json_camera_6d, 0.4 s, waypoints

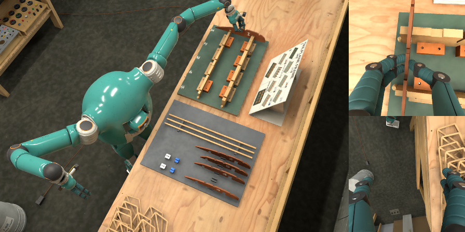R -454 329 1486, 11 46 88, 84 43 -33, 126, tips 0 -75 146, 12 74 147, -12 74 147. L 416 -540 2015, 54 49 69, -37 87 -33, 0, tips 0 9 144, 12 -8 146, -12 -8 146. Base. Camera 1681, -6 -45 -89
{"right": {"position": [-0.454, 0.329, 1.486], "rotation": [0.534, -0.775, 0.339, 0.839, 0.434, -0.328], "gripper": 0.126, "thumb": [0.000, -0.075, 0.146], "index": [0.012, 0.074, 0.147], "middle": [-0.012, 0.074, 0.147]}, "left": {"position": [0.416, -0.540, 2.015], "rotation": [0.755, 0.079, -0.651, -0.372, 0.869, -0.325], "gripper": 0.000, "thumb": [0.000, 0.009, 0.144], "index": [0.012, -0.008, 0.146], "middle": [-0.012, -0.008, 0.146]}, "base": [0.000, 0.000, 0.000]}

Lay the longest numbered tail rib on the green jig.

{"right": {"position": [-0.454, 0.329, 1.486], "rotation": [0.534, -0.774, 0.339, 0.839, 0.434, -0.328], "gripper": 0.126, "thumb": [0.000, -0.075, 0.146], "index": [0.012, 0.074, 0.147], "middle": [-0.012, 0.074, 0.147]}, "left": {"position": [0.417, -0.529, 2.038], "rotation": [0.754, 0.079, -0.652, -0.372, 0.869, -0.326], "gripper": 0.000, "thumb": [0.000, -0.015, 0.130], "index": [0.012, 0.012, 0.135], "middle": [-0.012, 0.013, 0.135]}, "base": [0.000, 0.000, 0.000]}
